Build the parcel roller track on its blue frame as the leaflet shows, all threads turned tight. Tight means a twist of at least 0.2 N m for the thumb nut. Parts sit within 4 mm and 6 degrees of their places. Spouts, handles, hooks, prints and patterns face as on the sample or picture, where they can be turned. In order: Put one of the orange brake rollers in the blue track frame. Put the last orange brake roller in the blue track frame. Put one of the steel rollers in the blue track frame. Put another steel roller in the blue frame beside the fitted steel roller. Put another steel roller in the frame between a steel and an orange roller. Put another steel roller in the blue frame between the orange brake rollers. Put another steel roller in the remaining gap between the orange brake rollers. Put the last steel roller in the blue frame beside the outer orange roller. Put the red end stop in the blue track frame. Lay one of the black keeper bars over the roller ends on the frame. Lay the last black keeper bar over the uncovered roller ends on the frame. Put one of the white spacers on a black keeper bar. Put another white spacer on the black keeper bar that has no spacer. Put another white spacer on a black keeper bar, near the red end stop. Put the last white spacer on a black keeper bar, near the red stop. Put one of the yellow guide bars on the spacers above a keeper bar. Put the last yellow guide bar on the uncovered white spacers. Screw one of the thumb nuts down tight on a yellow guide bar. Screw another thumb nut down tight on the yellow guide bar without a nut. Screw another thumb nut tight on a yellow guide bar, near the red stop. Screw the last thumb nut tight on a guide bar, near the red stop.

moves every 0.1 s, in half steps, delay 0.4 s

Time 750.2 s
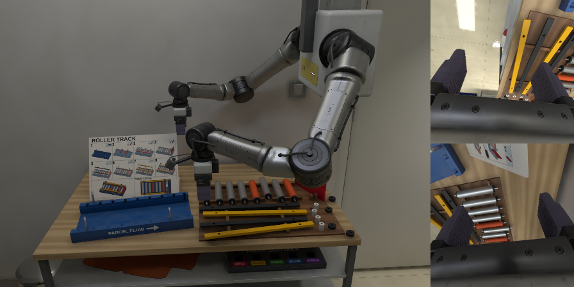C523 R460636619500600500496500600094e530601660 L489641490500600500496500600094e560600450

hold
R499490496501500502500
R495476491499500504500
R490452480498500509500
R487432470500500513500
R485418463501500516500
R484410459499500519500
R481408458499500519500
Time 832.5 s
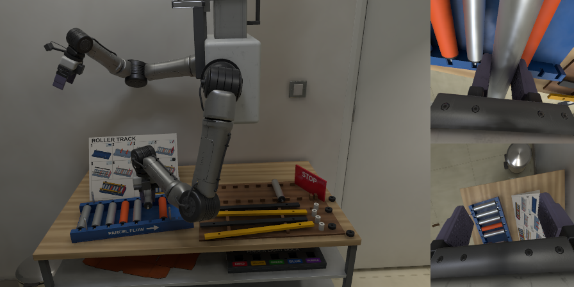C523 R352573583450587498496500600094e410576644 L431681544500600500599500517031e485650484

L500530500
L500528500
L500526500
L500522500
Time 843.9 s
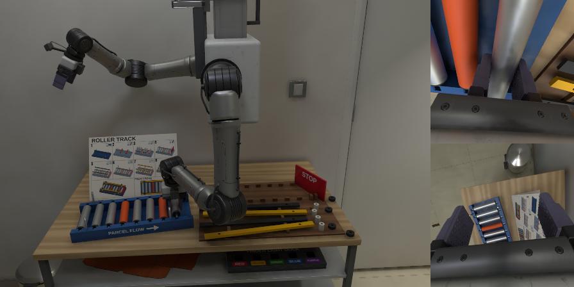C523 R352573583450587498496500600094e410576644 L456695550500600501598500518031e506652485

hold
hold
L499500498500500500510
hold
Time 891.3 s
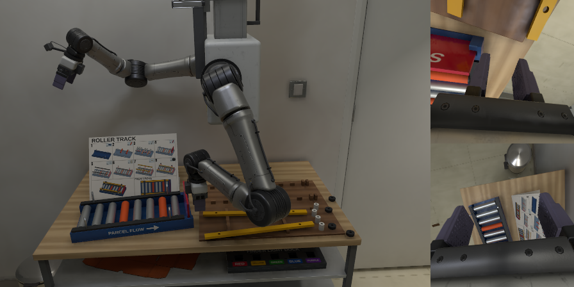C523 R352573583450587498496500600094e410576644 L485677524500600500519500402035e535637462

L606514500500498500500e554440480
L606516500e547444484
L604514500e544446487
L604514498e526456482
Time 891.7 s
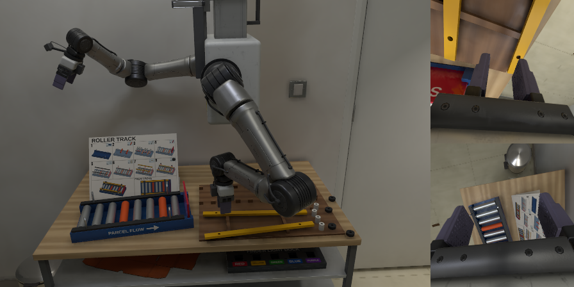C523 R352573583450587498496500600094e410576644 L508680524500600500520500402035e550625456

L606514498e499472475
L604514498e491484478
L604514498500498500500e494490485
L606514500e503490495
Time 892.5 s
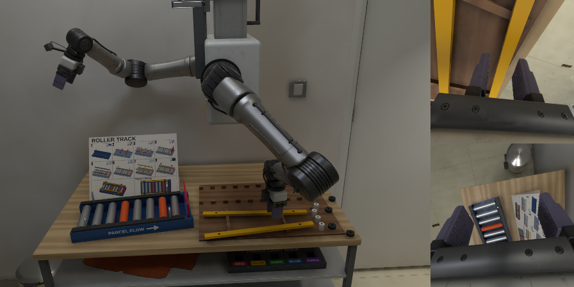C523 R352573583450587498496500600094e410576644 L551686523500600499521500402035e561608449

L594514499e521498521
L582510501e517504522
L556506500e506510515
L529504498e498512507
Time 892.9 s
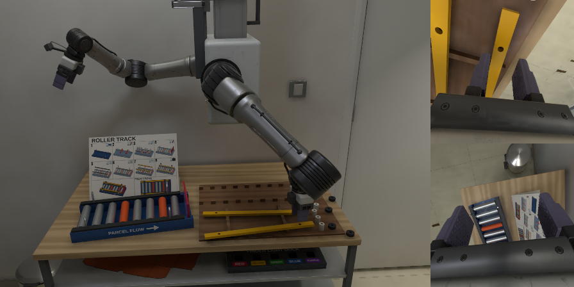C523 R352573583450587498496500600094e410576644 L577690523500600500522500402035e563608450

L512502498e497508503
hold
hold
hold
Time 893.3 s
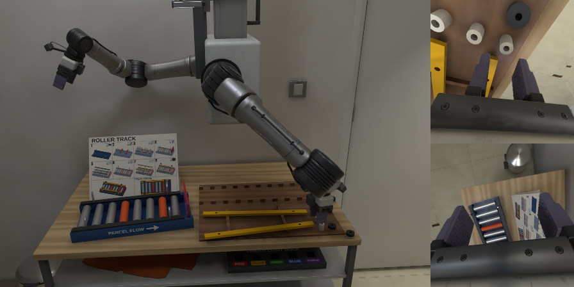C523 R352573583450587498496500600094e410576644 L592692523500600500523500403035e566609454

L506510500
L513520500498500501500
L511526503
L509528502
L504526499
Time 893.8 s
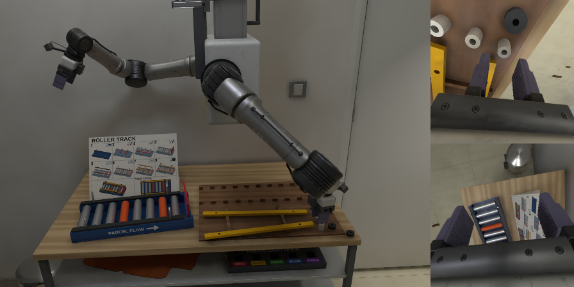C523 R352573583450587498496500600094e410576644 L593692523500600500523500403035e565610454

L502520499
hold
hold
L500500500500500500481
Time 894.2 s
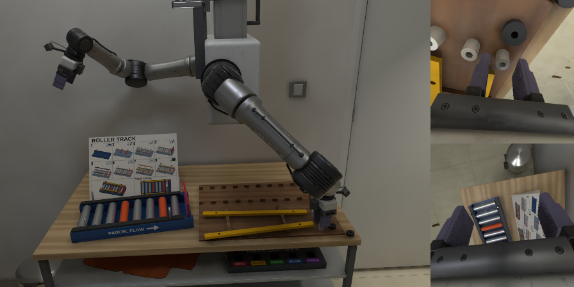C523 R352573583450587498496500600094e410576644 L595697523500600499523499403035e566612457

hold
L500502500
hold
hold
hold
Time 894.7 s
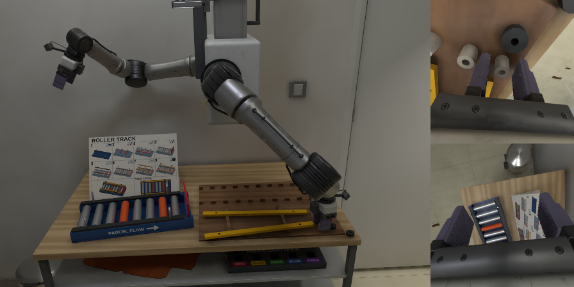C523 R352573583450587498496500600094e410576644 L596700523500600499523499403035e566613458

hold
hold
L500482500
L498462501
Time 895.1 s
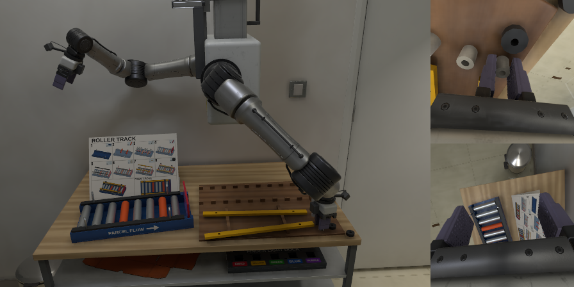C523 R352573583450587498496500600094e410576644 L596700523500600499523499403019e566613459

L496442499
L488434502
L464448506
L439468512
L413484516
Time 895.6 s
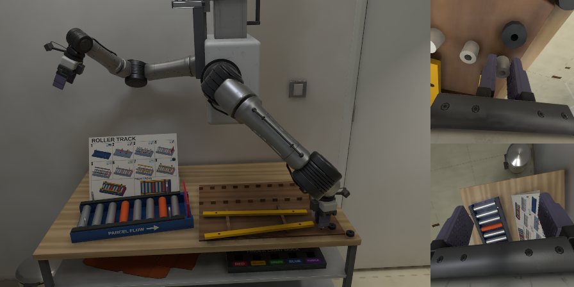C523 R352573583450587498496500600094e410576644 L595696523500600500523500403019e566612457

L399488518
L395490519
L396490521
L396490521501500502500
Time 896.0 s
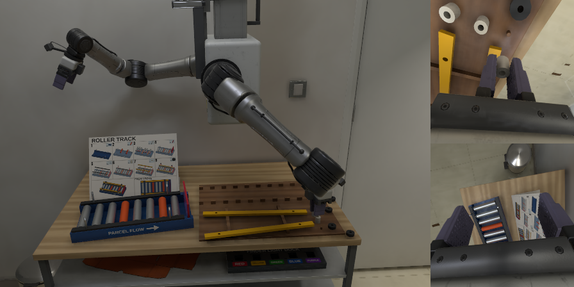C523 R352573583450587498496500600094e410576644 L588685524500600500523499403019e565608452

L395488519
L397488518
L395490519
L396490521
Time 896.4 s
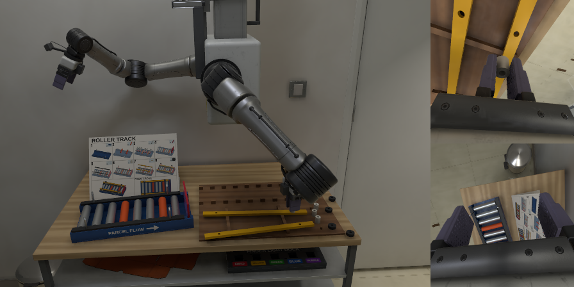C523 R352573583450587498496500600094e410576644 L566682528500600499523499403019e560612451

L395488519
L395488519
L395490519
L396490521
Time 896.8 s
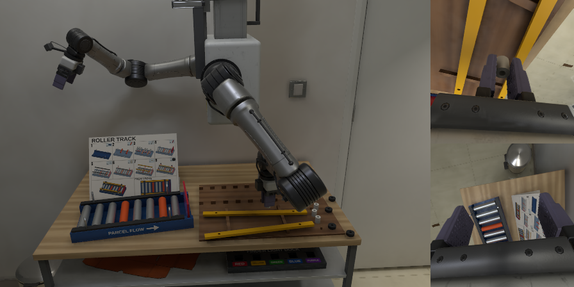C523 R352573583450587498496500600094e410576644 L543680532500600500523500403019e555619453

L397488518
L397488518
L395490519
L395490519
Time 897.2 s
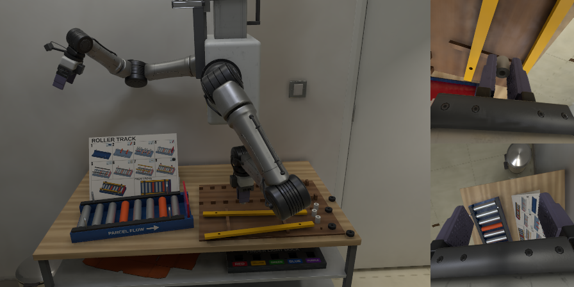C523 R352573583450587498496500600094e410576644 L523678536500600500523500403019e546630459

L395490519
L395490519
L395492519e424530548
L393494519e424524548
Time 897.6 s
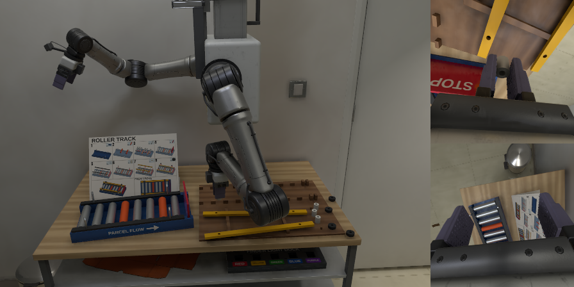C523 R352573583450587498496500600094e410576644 L498675541500600500523500403019e533642468

L396496521e421518544
L395498519e418512541
L395500519e420508539
L395500519e422502538
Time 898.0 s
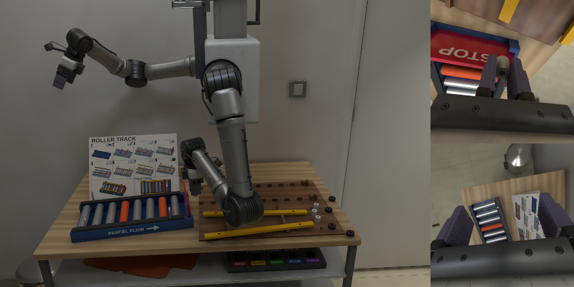C523 R352573583450587498496500600094e410576644 L475673545500600500523500403019e516650479

L395500519e421496536
L395498519e421492536
L395498519e421488536
L395500519e422484534
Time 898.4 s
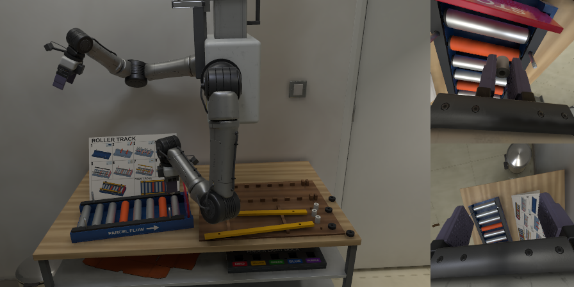C523 R352573583450587498496500600094e410576644 L452672549500600500523500403019e499653488

L395500519e422480534
L395498519e423474536
L395498519e425470535
L395500519e425464537
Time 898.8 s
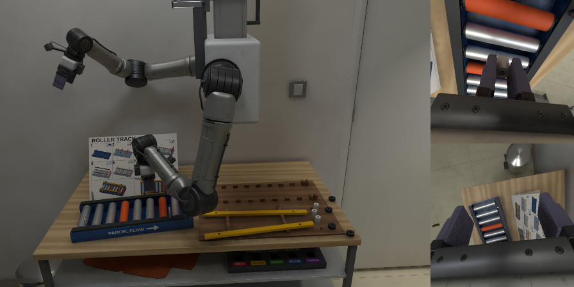C523 R352573583450587498496500600094e410576644 L429672553500600499523499403019e481651496

L395500519e426460539
L395498519
L397500518
L406500515
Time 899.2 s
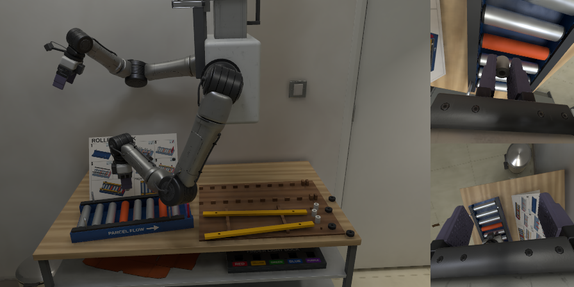C523 R352573583450587498496500600094e410576644 L406672557500600500523500403019e464645504

L420500513
L447500510
L471500507
L488502502
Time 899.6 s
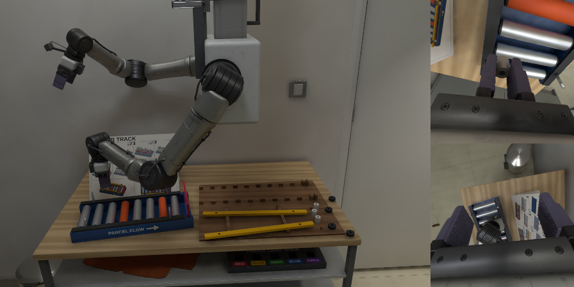C523 R352573583450587498496500600094e410576644 L383672561500600500523500403019e448635513

hold
L498502501
hold
L500500500
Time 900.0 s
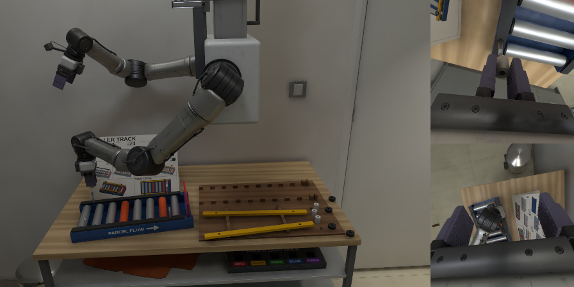C523 R352573583450587498496500600094e410576644 L370672564500600500523500403019e439627519

hold
hold
hold
L500516500
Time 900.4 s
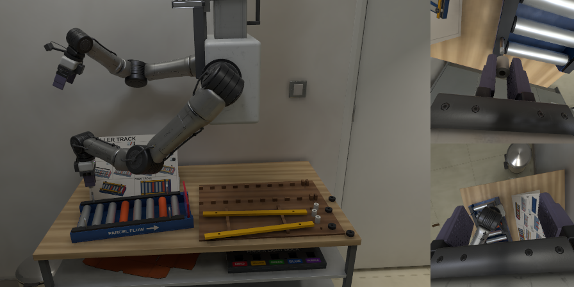C523 R352573583450587498496500600094e410576644 L370672564500600500523500403019e438626519

L500532500
L500534500
L500528500
L500526500
L502526499
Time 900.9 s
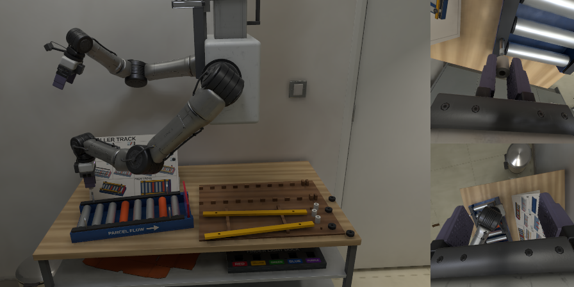C523 R352573583450587498496500600094e410576644 L370675564500600500523500403019e438626519

L500516500
L500506500
hold
hold
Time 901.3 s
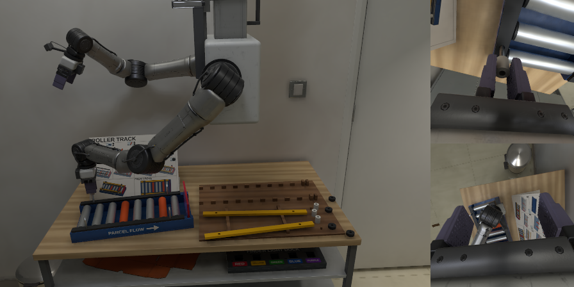C523 R352573583450587498496500600094e410576644 L370681564500600500523500403019e439626521

L500514500
L500528500
L500530500
L500526500
L500516500
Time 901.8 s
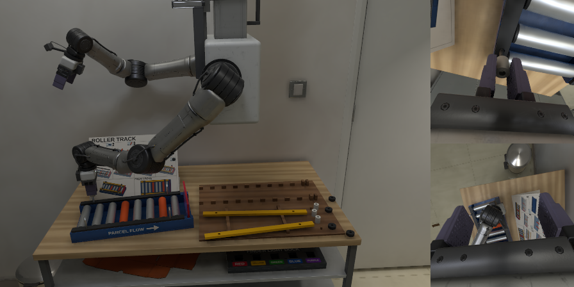C523 R352573583450587498496500600094e410576644 L370682564500600500523500403019e439626521

hold
hold
hold
L499500498501500498510
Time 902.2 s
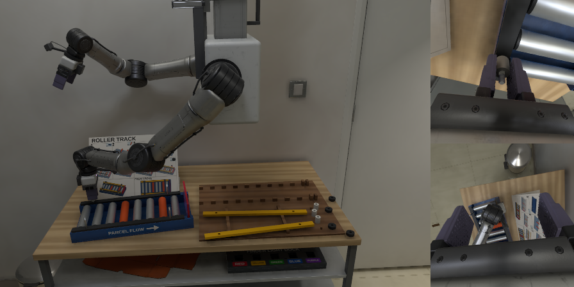C523 R352573583450587498496500600094e410576644 L370688564500600500523500403019e439626523

hold
L500500500500500500500
hold
hold
hold
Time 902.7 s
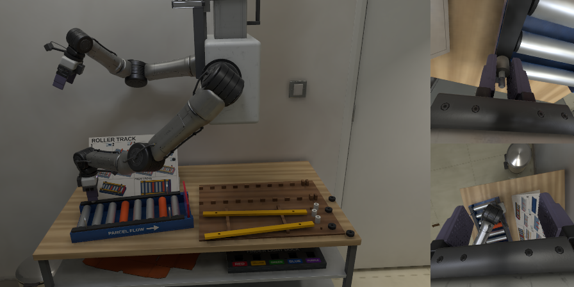C523 R352573583450587498496500600094e410576644 L370689564500600500523500403019e439625523

L500490500
L500470500
L502450499
L504432499
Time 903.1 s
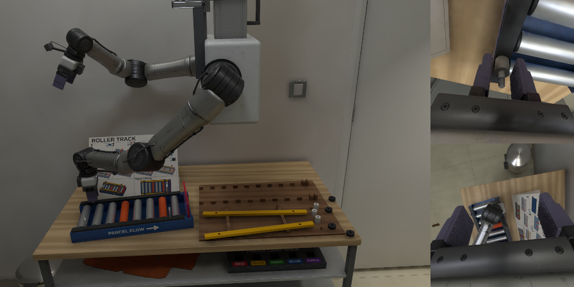C523 R352573583450587498496500600094e410576644 L370689564500600500523500403029e439625524

L520438498
L544460493e532534474
L572484489
L597498488
